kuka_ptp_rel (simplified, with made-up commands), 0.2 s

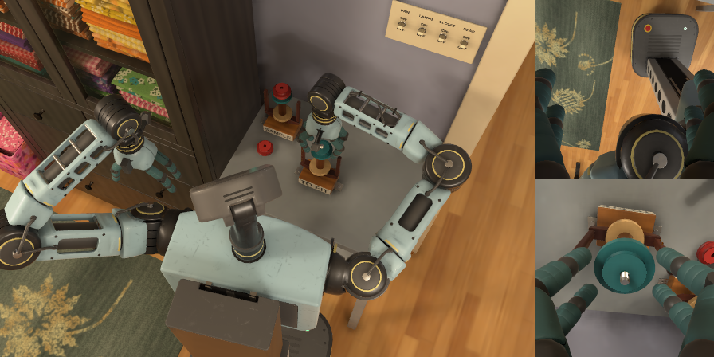R joints 112 32 -96 103 109 -92 -16, 431 -81 179, 0 0 -100, 7 100 0, 53, tips 19 -35 131, 19 34 131, -19 34 131, -19 -34 131. L joints 50 135 7 134 -22 106 -55, 178 274 327, 0 0 -100, 0 -100 0, 112, tips 19 66 131, 19 -66 131, -19 -66 131, -19 66 131. Torso joints 604. Base. Camera -312 -171 1361, 46 15 -88, 24 -97 -4

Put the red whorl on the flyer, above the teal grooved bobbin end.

R: PTP_REL {A1 2.36, A2 -3.95, A3 1.43, A4 -5.68, A5 2.67, A6 -2.77, A7 -1.69}
R: GRIP(51.6)
R: SET_thumb({thumb_x 0.0, thumb_y 0.9, thumb_z -0.1})
R: SET_index({index_x 0.0, index_y -0.9, index_z 1.0})
R: SET_middle({middle_x 0.0, middle_y 0.1, middle_z 1.0})
L: PTP_REL {A1 0.05, A2 -0.06, A3 -0.13, A4 0.08, A5 -0.09, A6 -0.05, A7 -0.01}
